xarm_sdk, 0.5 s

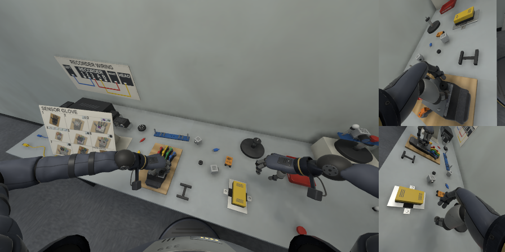R 340 -329 144, 0 0 -100, 64 77 -1, 30, tips 15 24 125, 24 70 125, 7 70 125, -10 40 66, -21 39 60. L 378 138 69, -1 0 -100, -43 90 0, 31, tips 15 -24 124, 24 -70 126, 7 -70 126, -10 -40 66, -21 -39 59. Base. Head 0 48. Camera 129 1 690, 67 0 -74, 0 -100 0
right.set_servo_cartesian([340.0, -328.8, 143.6, -179.7, 0.1, 139.9])
right.set_gripper_position(267)
right.move_thumb(15.3, 24.4, 124.5)
right.move_index(24.1, 69.6, 125.4)
right.move_middle(6.6, 69.6, 125.4)
right.move_ring(-9.9, 40.3, 65.7)
right.move_little(-21.2, 39.0, 59.8)
left.set_servo_cartesian([377.8, 138.5, 68.8, 179.7, -0.5, -154.3])
left.set_gripper_position(274)
left.move_thumb(14.6, -24.2, 124.4)
left.move_index(23.8, -70.1, 125.8)
left.move_middle(6.6, -70.1, 125.7)
left.move_ring(-9.7, -40.2, 66.0)
left.move_little(-21.0, -39.5, 59.4)
base.move(0.0, 0.0, 0.0)
head.move(0.0, 47.9)

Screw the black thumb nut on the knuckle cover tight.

right.set_servo_cartesian([340.1, -329.1, 143.4, -179.7, 0.0, 139.9])
right.set_gripper_position(269)
right.move_thumb(15.5, 24.0, 124.6)
right.move_index(24.1, 68.8, 125.4)
right.move_ring(-10.0, 40.3, 65.3)
right.move_little(-21.5, 39.7, 59.0)
left.set_servo_cartesian([379.3, 139.0, 68.7, 180.0, -0.1, -101.3])
left.set_gripper_position(275)
left.move_thumb(14.7, -24.5, 124.3)
left.move_index(23.3, -70.5, 125.8)
left.move_middle(6.6, -70.2, 125.7)
left.move_ring(-9.7, -40.3, 65.9)
left.move_little(-21.6, -39.5, 59.3)
